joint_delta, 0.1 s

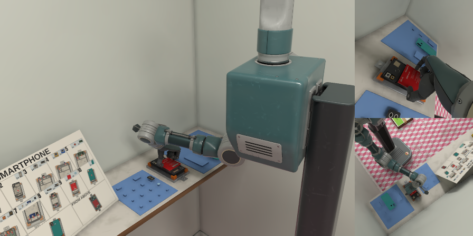R joints 26 3 -17 73 -26 -110 107, 541 -206 891, 4 0 -100, -18 -98 0, 36, tips 15 12 113, 15 81 114, 6 45 62, -10 43 56, -22 42 51. Torso joints 860. Base. Camera -190 711 1630, 54 -74 -41, -82 -57 -5

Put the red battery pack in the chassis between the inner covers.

R500499500498500502501485t499509498i501492498m500500500r500500500l501500500 B500500500
